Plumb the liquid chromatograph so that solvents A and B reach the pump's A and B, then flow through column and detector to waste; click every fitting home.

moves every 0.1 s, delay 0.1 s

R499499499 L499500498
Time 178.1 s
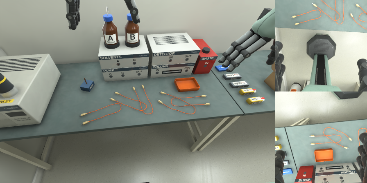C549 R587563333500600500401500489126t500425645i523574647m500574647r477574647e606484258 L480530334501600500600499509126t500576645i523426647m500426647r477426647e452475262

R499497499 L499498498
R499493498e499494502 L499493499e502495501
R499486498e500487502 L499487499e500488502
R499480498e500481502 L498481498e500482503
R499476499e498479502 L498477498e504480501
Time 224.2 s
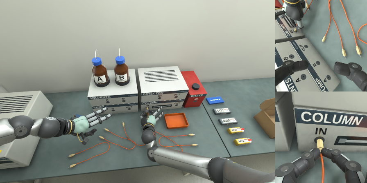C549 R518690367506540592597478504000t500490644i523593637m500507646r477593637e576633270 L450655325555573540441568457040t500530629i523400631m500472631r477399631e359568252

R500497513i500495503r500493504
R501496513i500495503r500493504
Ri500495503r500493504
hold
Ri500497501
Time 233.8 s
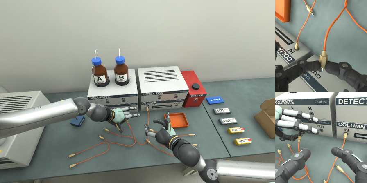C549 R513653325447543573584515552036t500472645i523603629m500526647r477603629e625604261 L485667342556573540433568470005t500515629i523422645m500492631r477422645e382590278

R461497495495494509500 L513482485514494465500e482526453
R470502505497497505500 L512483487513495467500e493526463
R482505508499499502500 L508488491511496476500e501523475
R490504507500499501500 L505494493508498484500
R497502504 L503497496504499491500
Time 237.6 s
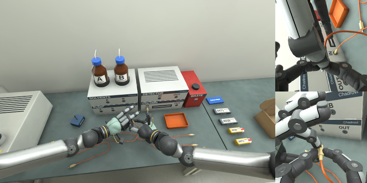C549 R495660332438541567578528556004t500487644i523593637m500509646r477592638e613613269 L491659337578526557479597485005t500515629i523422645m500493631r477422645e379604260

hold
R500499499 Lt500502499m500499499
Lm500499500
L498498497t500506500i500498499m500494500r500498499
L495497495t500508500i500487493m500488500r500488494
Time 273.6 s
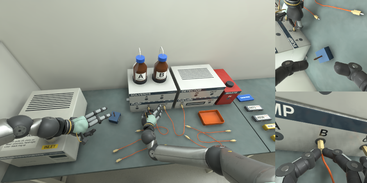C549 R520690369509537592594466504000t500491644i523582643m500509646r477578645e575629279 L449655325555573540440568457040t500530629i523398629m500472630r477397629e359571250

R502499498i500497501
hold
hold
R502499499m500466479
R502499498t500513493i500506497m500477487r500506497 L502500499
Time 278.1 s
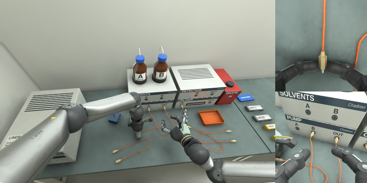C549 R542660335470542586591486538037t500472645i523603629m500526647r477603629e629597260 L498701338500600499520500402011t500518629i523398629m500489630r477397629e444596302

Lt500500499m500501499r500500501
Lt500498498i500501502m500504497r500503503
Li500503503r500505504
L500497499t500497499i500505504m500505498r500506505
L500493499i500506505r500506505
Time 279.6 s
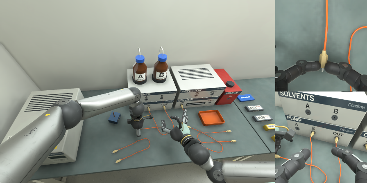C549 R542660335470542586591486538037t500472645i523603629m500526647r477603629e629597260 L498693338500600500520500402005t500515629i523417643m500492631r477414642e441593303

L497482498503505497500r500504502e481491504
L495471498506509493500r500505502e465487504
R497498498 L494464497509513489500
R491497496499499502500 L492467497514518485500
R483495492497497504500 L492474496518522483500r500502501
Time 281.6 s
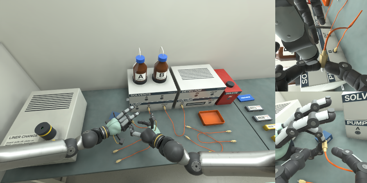C549 R498654326438541567579526556037t500472645i523603629m500526647r477603629e617608271 L491659336578526556479596485005t500515629i523422645m500492631r477422645e378598267

hold
hold
R499504504499500500500t500503500m500498500
R498508509498500499500t500506500m500495500
R496509511
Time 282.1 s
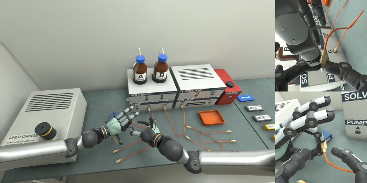C549 R498656327438542567579526556035t500473645i523603629m500525647r477603629e617608272 L491659336578526556479596485005t500515629i523422645m500492631r477422645e378598267

R494508510499500499500t500506500m500495500
R494505507t500506500m500495500
R496503504t500506500m500495500
R498501501t500506500m500495500
Rt500506500m500495500
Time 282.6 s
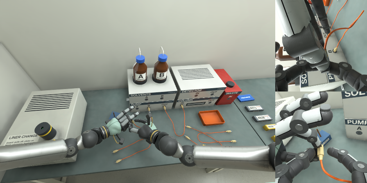C549 R495659331439543566579526556018t500482645i523603629m500517647r477603629e614610274 L491659336578526556479596485005t500515629i523422645m500492631r477422645e379598267

Rt500506500m500495500
Rt500506500m500495500
Rt500501499m500495500
Rt500500499m500495500
Rt500509496i500499501m500489495r500499501
Rt500525488i500496503m500469481r500495504
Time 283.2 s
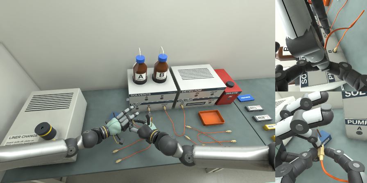C549 R495659332439543566579526556009t500485645i523603629m500511647r477603629e614610274 L491659336578526556479596485005t500515629i523422645m500492631r477422645e379598267

Rt500537477i500494505m500455463r500494505
Rt500539473i500494505m500452457r500494505
Ri500494505r500494505
Rt500537474i500494505r500494505
Ri500493505r500493505 Lt500496498m500507495
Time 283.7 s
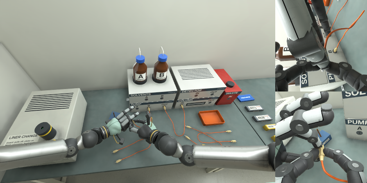C549 R495659331439543566579526556004t500489644i523595635m500510646r477595635e614610274 L491659336578526556479597485005t500515629i523422645m500492631r477422645e379598267

R500499500i500493505r500493504 Lt500499500m500502499
Ri500496503r500493504 L498499500t500501500m500499500
R500499500i500496502r500493504
Ri500499501r500493504 Lt500501500m500499500
Rt500536475r500493504 Lt500501500m500499500
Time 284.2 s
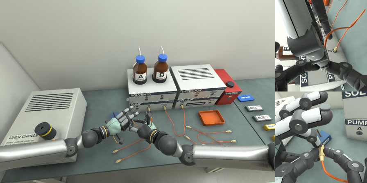C549 R495659332439543566579526556004t500489644i523587641m500510646r477584642e613610275 L491659337578526556479596485007t500516630i523422645m500491631r477422645e378598267

Ri500498501m500451457 Lt500504499i500498499m500496500r500498499
Ri500499500 L497498496t500508499i500491496m500491499r500491495
R501500500 L492497493t500511499i500487493m500489499r500484491
R507500503500502498500i500498501 L483495489499500501500t500514500i500483490m500487500r500483490
R515500508500505496500i500495502 L475493485498500503500i500485490m500488500r500485490
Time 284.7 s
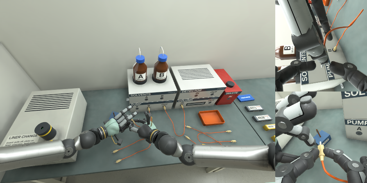C549 R495659332439544566579526556004t500489644i523586641m500510646r477579645e613610274 L488658335578527556478596484024t500524629i523413640m500482630r477411639e377597265

R528500514501510493500 L466493485495500507500t500506500i500488491r500490492
R540500521502514490500e506496498 L461494487492501512500t500501500r500494495
R546501525504516489500i500496502e504497499 L455494489489501516500t500498500i500496497
R548501527505517488500e500501499 L453496490487500518500i500498498r500498498
R550502527505518488500e497505498 L453496491487500519500
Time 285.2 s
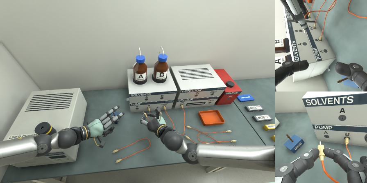C549 R515660343463549579592510537004t500489644i523580644m500510646r477579645e616608273 L468655328571549551460587471041t500531629i523398629m500472630r477398630e365582256

R549502527506518489500e494507499 L456496491487501518500
R544503527507516490500e491509501 L467497493490501513500
R539505528507514492500e489509504 L478498496494500509500i500498498
R526509526505509495500 L490499498497500505500i500498498
R513510524503505497500
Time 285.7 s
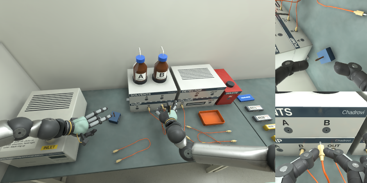C549 R539662359495543590599490510004t500489644i523578645m500510646r477579645e614610273 L449654324556572540441569458040t500529629i523402633m500472630r477398629e359568250

R504508517 Li500495495
R501505510501501499500 L501500499
R500502504
hold
hold
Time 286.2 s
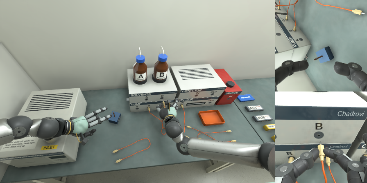C549 R541666366499541591599488506004t500489644i523578645m500510646r477579645e610612275 L449655324556573540441568458040t500529629i523402633m500472630r477398629e359568250

R500499499
hold
hold
L501500499
hold
hold
Rm500451456 L501499499
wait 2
R500500503
R499500506501501500500
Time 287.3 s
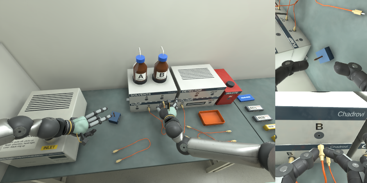C549 R541666366499542591599488506004t500489644i523578645m500510646r477579645e610612275 L449655324556573540441568458040t500529629i523402633m500472630r477398629e359568251

R498499507502501501500
R498499507502500501500
R499499507
R500499506
R499499506
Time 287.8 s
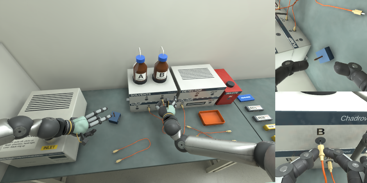C549 R540666370499539592599488506004t500489644i523578645m500510646r477579645e608613277 L450655324556573540441568458040t500529629i523402633m500472630r477398629e359568251

R499498506e496498506
R499498508e496498507
R499498510
R499497509501500500500t500535477
hold
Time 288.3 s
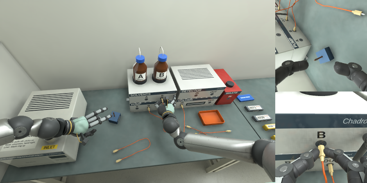C549 R539666373500540592599488506003t500490644i523578645m500511646r477579645e607613279 L449655325556573540441568458040t500529629i523402633m500472630r477398629e359568252

hold
R500498504
R501499501t500535475m500451457
R500499501
hold
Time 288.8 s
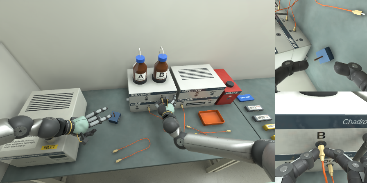C549 R539666373500539592599488505003t500489644i523578645m500511646r477579645e607613278 L449655325556573540441568458040t500529629i523402633m500472630r477398629e359568251

R500498501
hold
Rt500528483m500459471
Rt500510496m500484493
R500499500t500499500m500499500
Rm500499500
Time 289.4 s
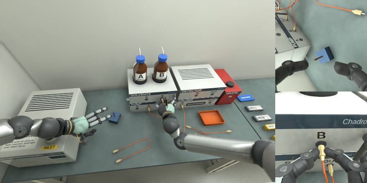C549 R539666372500539592599488505006t500489644i523578645m500512647r477579645e607613278 L449655324556573540441568458040t500529629i523402633m500472630r477398629e359568251

Rt500499500m500499500
Rm500499499
R501499498t500497499m500501499
R502499491t500496500m500502499
R504500483t500496499m500502499
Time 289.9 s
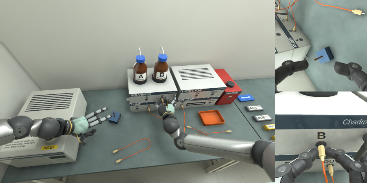C549 R540666371500539592599488505011t500485644i523578645m500514646r477579645e608613277 L449655324556573540441568458040t500529629i523402633m500472630r477398629e359568250

R504500486t500498500
Ri500512494m500502500r500511494
Rt500499501i500514492r500514492
Rt500498501i500517489m500501501r500514492
Rt500499501i500516488m500500501r500516488
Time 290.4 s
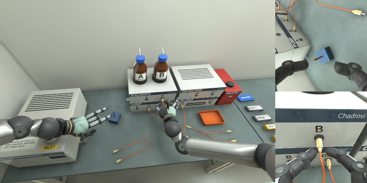C549 R541666368500539592599488505016t500483644i523589640m500516646r477589639e609613276 L449655324556573540441568458040t500529629i523402633m500472630r477398629e359568251

R500499499t500503501m500496501r500511491
R499499499m500495500
Rt500504500m500494500
Rt500505500m500494500
Rt500505500m500495500
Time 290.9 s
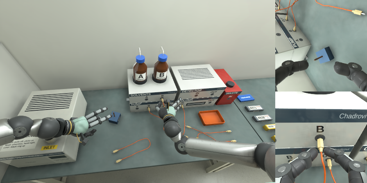C549 R540666368500539592599488505009t500485645i523602629m500512647r477602630e608614276 L449655324556573540441568458040t500529629i523402633m500472630r477398629e359568251

Rt500505500m500494500
Rt500505500m500499500
Rt500505498m500491496
Rt500514494i500495504m500478489r500496504
Rt500521489i500494505m500467480r500494505
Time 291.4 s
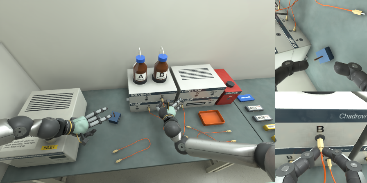C549 R540666368500539592599488505001t500490645i523602629m500509647r477602629e608614276 L449655324556573540441568458040t500529629i523402633m500472630r477398629e359568251

R501499500t500523487i500494505m500465477r500494505
R501499502i500494505r500494505
R500498504i500494505m500466478r500494505
R500497507i500493505r500493505
R500496510i500493504e498497507
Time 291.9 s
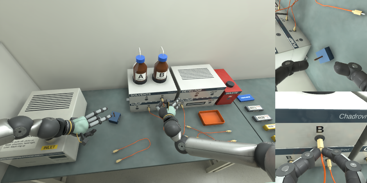C549 R540666369500539592599488506000t500491645i523593637m500508647r477594637e608614276 L449655324556573540441568458040t500529629i523402633m500472630r477398629e359568251

R500496512e498496508
R500496514i500494504r500496503
R500496516t500521488i500493504r500495503
R500496515
R500494518i500497501r500499500
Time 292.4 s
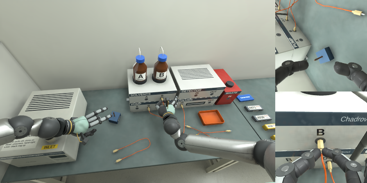C549 R540666371500540592599488506000t500491644i523582643m500508646r477585642e608613279 L449655325556573540441568458040t500529629i523402633m500472630r477398629e359568252

R500494520i500498501r500499500
R500494520i500497501r500498501
R500494518r500496502
R501496512
R502498505
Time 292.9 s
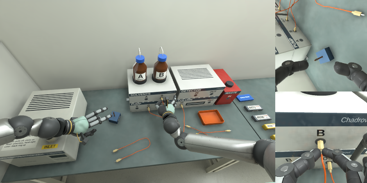C549 R539666372500540591599488506000t500491644i523578645m500508645r477583643e608613280 L449655325556573540441568458040t500529629i523402633m500472630r477398629e359568253

R502499501i500499500m500466480r500497501
R501499498
R501499498
Rr500498501
hold
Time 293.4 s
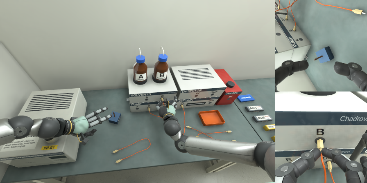C549 R540666369500539592599488505000t500490644i523577645m500507646r477579645e608613276 L449655324556573540441568458040t500529629i523402633m500472630r477398629e359568251

hold
Ri500501500 L502502498501504504500
R501499498t500513493i500507497m500478487r500506497 L504505496503508508500
Rt500496499i500514493m500500497r500514492 L507509493506515514500
R501499497t500484500i500517490m500517500r500523485 L509512490507521518500
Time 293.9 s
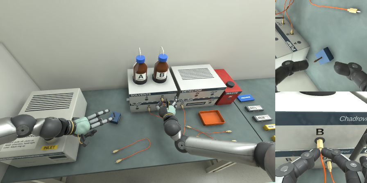C549 R540666369500539592599488505000t500489644i523581644m500507646r477580644e608613276 L450657323553576537432564465040t500529629i523402633m500472630r477398629e360568253

R501497494t500482501i500513491m500520501r500519487 L511514489507525521500e512499532
R501493490t500484501i500513490m500520502r500513490e503497501 L511515489507526521500
R502488485t500492501m500509501 L511516489506528521500
R502484480t500497500i500506496m500502500 L511517488504529520500
R503484475500499500500i500503498 L511516489503530519500
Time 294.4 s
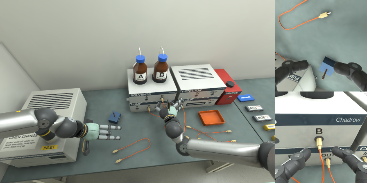C549 R541662364500539592599488505037t500472645i523601631m500527647r477602629e610612276 L456666317536590525407534513040t500529629i523402633m500472630r477398629e367569268

R503485472499497499500 L511516489502531518500
R503492467498492499500e522485489 L511517488500531518500
R503498462498487499500e529477486 L511516489499531517500e540499541
R504504460499483498500e532472483 L511518489498531515500e541500537
R503507461500482499500e529472483 L511520489496530513500
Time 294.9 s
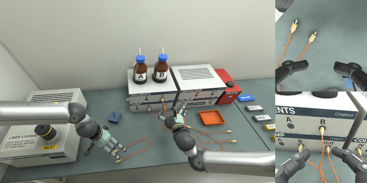C549 R542658347487542590597487520037t500472645i523603629m500526647r477603629e620606269 L461676311515598511425504566040t500529629i523402633m500472630r477398629e384570289

R501506469500486500500 L510524489496527511500
R500504480500491500500 L508526491496522509500
R499501490500495500500 L505523493497516506500
L503515496498509504500
R499499499 L501508497499504502500
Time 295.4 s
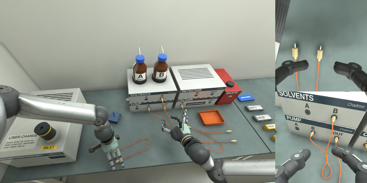C549 R542660335470542586591486538037t500472645i523603629m500526647r477603629e629596263 L465688307501600501458500591040t500529629i523402633m500472630r477398629e402575301

hold
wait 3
L499499499
hold
R498499499 L499499499
hold
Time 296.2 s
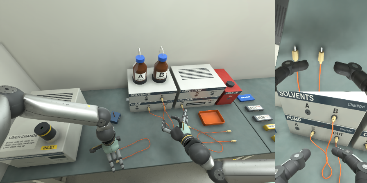C549 R542660335470542586591486538037t500472645i523603629m500526647r477603629e630596263 L465690306500600500460500592040t500529629i523402633m500472630r477398629e405576302

R499499499
hold
L499501499t500498500m500502500
L499508499500499500500t500495500m500505500
L500516499
L500519498500499500500t500496500m500505500
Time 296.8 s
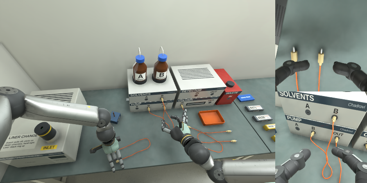C549 R542660335470542586591486538037t500472645i523603629m500526647r477603629e630596263 L465692307499600500459500591035t500527629i523402633m500475630r477398629e405577302

L499517498t500497500m500505500
L499514499500499499500m500505500
L499510500t500497500m500505500
L500506499t500497499m500505500
L500503499t500496499m500505500
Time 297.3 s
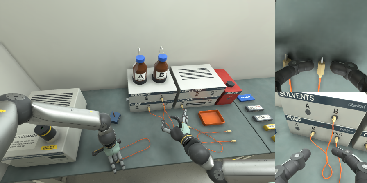C549 R542660335470542586591486538037t500472645i523603629m500526647r477603629e630596263 L465700307500600500458500591024t500523629i523402633m500482630r477398629e407582300

Lt500496500m500505500
Lt500496500m500505500
Lt500496500m500505500
Lt500496500m500505500
Lt500496500m500505500
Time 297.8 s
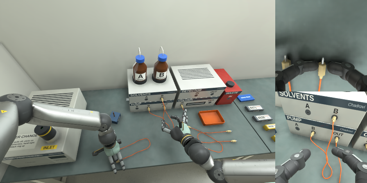C549 R542660335470542586591486538037t500472645i523603629m500526647r477603629e630596263 L465700307500600500458500591011t500518629i523402633m500489630r477398629e407583300

Lt500496500m500502500
Lt500500499i500496496m500502499r500500501
Lt500498498i500498498m500505497r500503503
Lt500497497i500501501m500508495r500506505
Lt500496498i500504503r500506505
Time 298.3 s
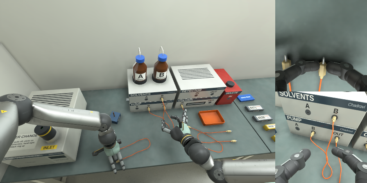C549 R542660335470542586591486538037t500472645i523603629m500526647r477603629e630596263 L465701307500600500458500591008t500517628i523403634m500491630r477399630e407583300

L499497499t500495498i500505504m500508496r500506505
L499493499i500505504r500506505
L499490499i500505504r500506505
L499487499r500507505
L499485499r500507505
